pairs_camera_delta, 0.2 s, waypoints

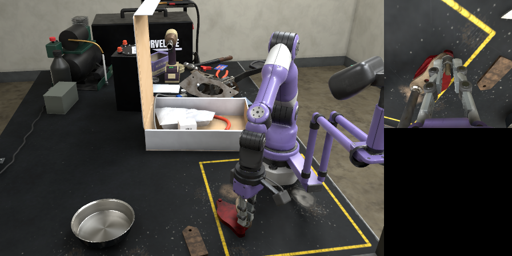R 126 208 857, 0 88 48, -74 33 -59, 13. Camera 658, 0 -88 -48

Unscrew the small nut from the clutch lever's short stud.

position x=+0 y=+0 z=+0 rotation rx=+0.0 ry=-25.5 rz=-13.9 grip=-3
